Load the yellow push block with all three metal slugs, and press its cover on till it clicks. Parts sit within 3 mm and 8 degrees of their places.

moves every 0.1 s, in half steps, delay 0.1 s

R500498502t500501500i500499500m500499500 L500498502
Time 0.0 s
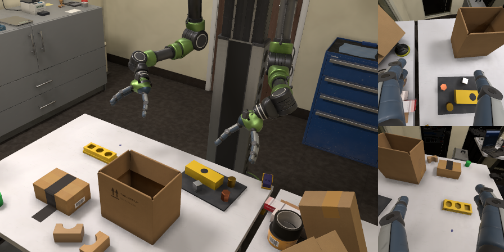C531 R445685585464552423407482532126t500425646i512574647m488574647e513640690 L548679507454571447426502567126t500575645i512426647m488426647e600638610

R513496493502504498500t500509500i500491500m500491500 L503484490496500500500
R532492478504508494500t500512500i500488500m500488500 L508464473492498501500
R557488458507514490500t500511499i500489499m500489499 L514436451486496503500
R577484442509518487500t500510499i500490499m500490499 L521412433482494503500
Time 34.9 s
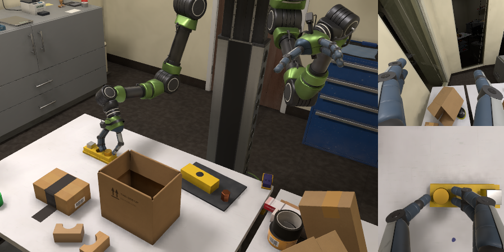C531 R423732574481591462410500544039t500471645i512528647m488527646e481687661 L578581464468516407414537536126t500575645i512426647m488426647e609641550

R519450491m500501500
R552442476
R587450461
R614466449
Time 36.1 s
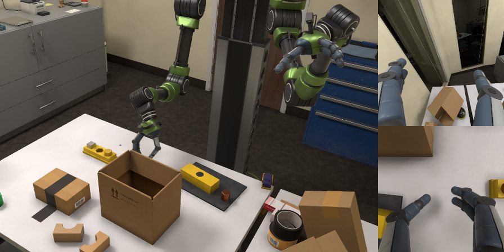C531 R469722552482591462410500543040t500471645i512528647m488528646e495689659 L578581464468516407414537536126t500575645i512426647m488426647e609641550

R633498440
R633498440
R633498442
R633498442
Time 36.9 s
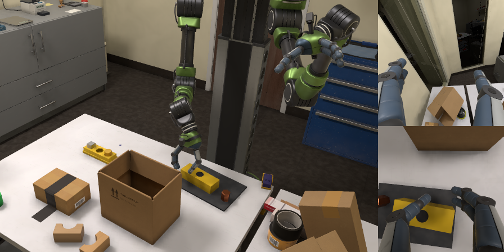C531 R511722533482591462410500543040t500471645i512528647m488528646e505685647 L578581464468516407414537536126t500575645i512426647m488426647e609641550

R633498440
R633498442
R629500444
R620504447
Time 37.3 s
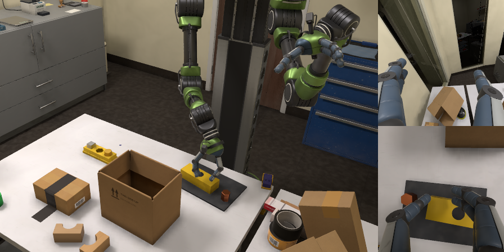C531 R531723523481591462410499543040t500471645i512528647m488528646e512680637 L578581464468516407414537536126t500575645i512426647m488426647e608641550

R606512454498498498500
R581522466
R554524478
R529518490
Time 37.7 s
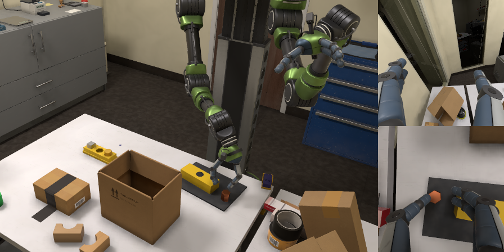C531 R545726516482591462409500542040t500471645i512528647m488528646e518675630 L578581464468516407414537536126t500575645i512426647m488426647e608641550

R512508497
hold
hold
hold
R502512504
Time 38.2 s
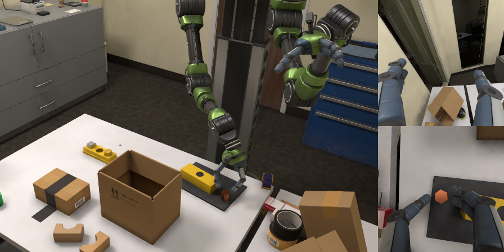C531 R547727516482591461409501542040t500471645i512528647m488528646e519674629 L578581464468516407414537536126t500575645i512426647m488426647e608641550

R502526504500500502500
R502534506
R500534504
R500530504
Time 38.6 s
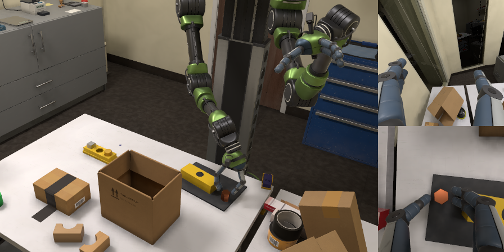C531 R547731516482590462409500542040t500471645i512528647m488528646e519674629 L578581464468516407414537536126t500575645i512426647m488426647e608641550

R500524502
hold
hold
hold
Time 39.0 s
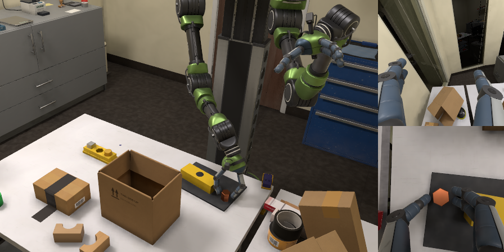C531 R547734516482590461409500542040t500471645i512528647m488528646e519674628 L578581464468516407414537536126t500575645i512426647m488426647e608641550

hold
hold
hold
R498498504
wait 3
Rt500504500i500495499m500497500
Rm500496500
Rt500504500i500495500m500496500
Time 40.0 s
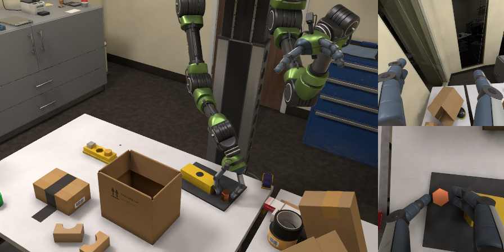C531 R547735516482590461409500542036t500473645i512526646m488527646e519674628 L578581464468516407414537536126t500575645i512426647m488426647e608641550

Rt500504500i500496500m500496500
Rt500504500i500496500m500496500
Rt500504500i500495500m500496500
Rt500499500i500501500m500496500
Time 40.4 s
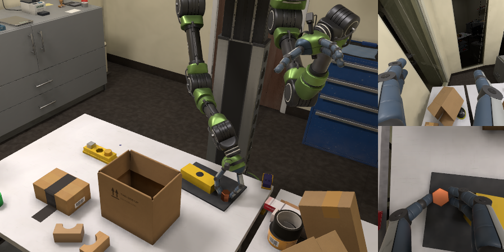C531 R547735516482590461409500542028t500477645i512522646m488522646e519674628 L578581464468516407414537536126t500575645i512426647m488426647e608641550

Ri500501500m500499500
Rt500508498i500494498m500496499
Rt500515495i500488497m500491497
R500492502t500512496i500491497m500492497
R500466504t500512496i500490497m500491497
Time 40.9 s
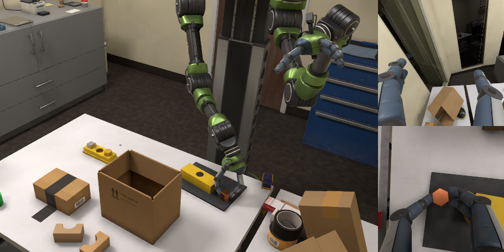C531 R547735516482590461409500542025t500479645i512521646m488520646e519674628 L578581464468516407414537536126t500575645i512426647m488426647e608641550

R494436506500502500500t500512496i500489497m500490497
R473410514498510500500t500514495i500488496m500489497
R446402528500520500500t500516494i500486495m500488496
R412420543500528500500t500518493i500485495m500487496
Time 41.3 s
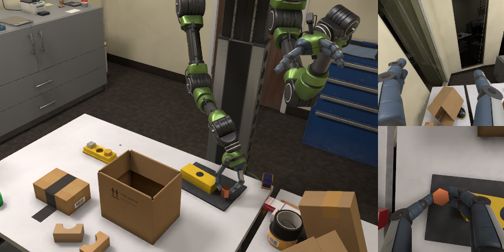C531 R545726517481590462410500544023t500479645i512520646m488519646e518676631 L578581463468516407414537536126t500575645i512426647m488426647e608641550

R387444555500532500500i500484494m500490496
R371472562500532500500
R366486566500534500500t500516494
R364494568500534500500
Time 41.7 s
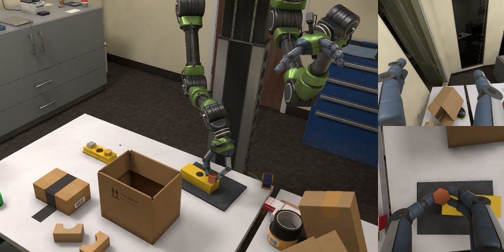C531 R529718525476590465418500558022t500480644i512521646m488518645e512682640 L578581464468516407414537536126t500575645i512426647m488426647e608641550

R362496567500534502500
R362498567500532502500
R362498565500532502500
R362498565500532500500
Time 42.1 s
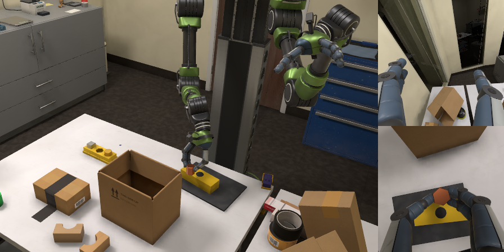C531 R508717535470590470430500571022t500480644i512521646m488518645e506687650 L578581464468516407414537536126t500575645i512426647m488426647e609641550

R362498567500534500500
R362498567500534500500
R362496567500534502500
R362496565500532502500
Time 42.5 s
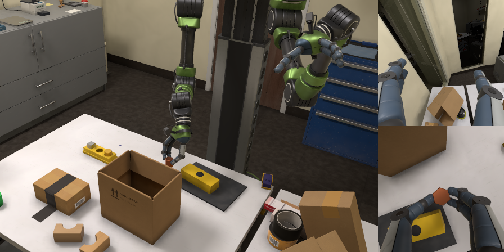C531 R486717545465591475443501582022t500480644i512521646m488518645e502689657 L578581464468516407414537536126t500575645i512426647m488426647e609641550

R362496567500532502500
R362498567500532500500
R364498568500534500500
R364498566500534502500
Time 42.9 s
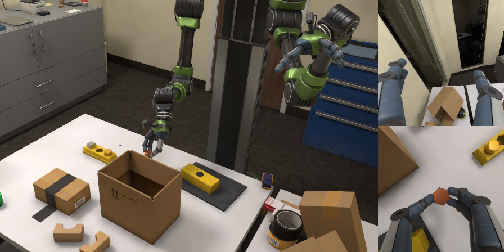C531 R465717555462591482458501591022t500480644i512521646m488518645e499690662 L578581464468516407414537536126t500575645i512426647m488426647e609641550

R362498565500534502500
R362498565500532502500
R362496567500532500500
R362498567502532500500
